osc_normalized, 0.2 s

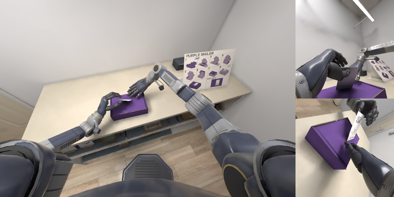R 591 45 63, 24 10 -97, -40 91 -1, 29, tips 56 104 74, 26 142 98, 4 154 101, -18 144 97, -39 121 88. L 453 169 165, 54 -80 -25, -52 -9 -85, 18, tips 15 -32 124, 20 -64 125, 4 -64 125, -12 -65 122, -28 -67 109. Base. Head 0 54. Camera 106 1 651, 59 0 -81, 0 -100 0

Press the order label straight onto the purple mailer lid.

[0.000, 0.000, 0.000, 0.000, 0.000, 0.000, 0.46, 0.000, 0.000, 0.000, 0.006, -0.001, -0.005, 0.000, 0.000, 0.000, 0.000, 0.000, 0.000, 0.002, -0.019, 0.025, -0.076, 0.112, 0.077, 0.000, 0.000, 0.000, 0.63, -0.001, 0.004, 0.006, 0.000, 0.000, 0.000, 0.000, 0.000, 0.000, 0.000, 0.000, 0.000, 0.000, 0.000, 0.000, 0.000, 0.000, 0.000, 0.000, 0.000]
